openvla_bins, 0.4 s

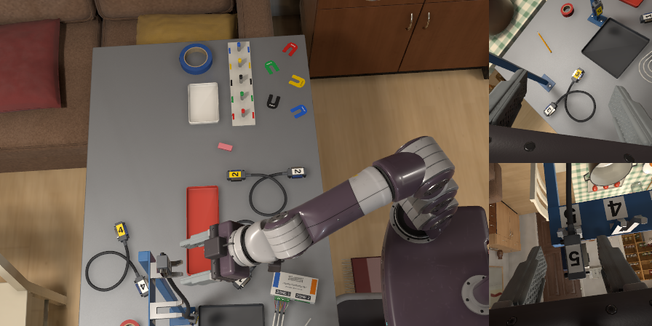R -101 183 1121, -77 29 57, 6 92 -39, 59. L 79 529 1267, -59 2 81, 76 -33 56, 94. Base. Camera 1781, -2 -41 -91

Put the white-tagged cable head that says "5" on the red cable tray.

101 132 134 130 130 131 152 128 128 128 128 128 128 255 128 128 128
